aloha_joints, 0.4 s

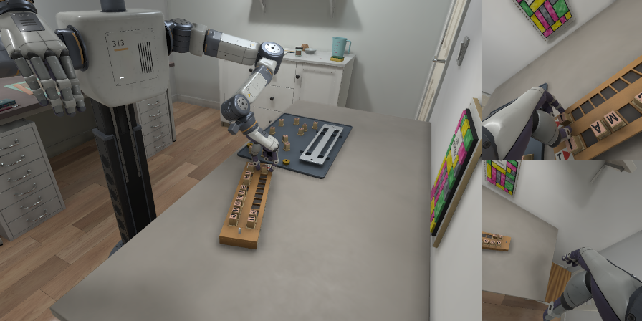R joints 99 74 -63 120 -97 93 -137, 469 -328 1261, 0 0 -100, 100 0 0, 96, tips 15 -12 123, 21 106 124, 4 106 125, -13 107 122, -28 104 102. L joints 73 44 -101 114 33 -86 111, 517 197 906, 0 0 -100, -86 -51 0, 17, tips 16 -25 124, 16 -69 125, 7 -44 70, -10 -41 62, -22 -40 56. Torso joints 771. Base. Camera 1046 -487 1434, -59 63 -50, 73 69 1
[1.282, 0.765, -1.771, 1.986, 0.581, -1.501, 1.933, 0.17, 0.016, -0.025, 0.124, 0.016, -0.069, 0.125, 0.007, -0.044, 0.070, -0.010, -0.041, 0.062, -0.022, -0.040, 0.056, 1.720, 1.297, -1.102, 2.086, -1.689, 1.623, -2.387, 1.00, 0.015, -0.012, 0.123, 0.021, 0.106, 0.124, 0.004, 0.106, 0.125, -0.013, 0.107, 0.122, -0.028, 0.104, 0.102, 0.771, 0.000, 0.000, 0.000]

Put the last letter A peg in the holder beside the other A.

[1.379, 0.878, -1.759, 2.110, 0.645, -1.489, 1.831, 0.17, 0.015, -0.025, 0.124, 0.015, -0.069, 0.125, 0.006, -0.044, 0.073, -0.010, -0.041, 0.064, -0.021, -0.040, 0.059, 1.722, 1.295, -1.101, 2.087, -1.688, 1.627, -2.384, 1.00, 0.015, -0.012, 0.123, 0.021, 0.106, 0.124, 0.004, 0.106, 0.125, -0.013, 0.107, 0.122, -0.028, 0.104, 0.102, 0.770, 0.000, 0.000, 0.000]
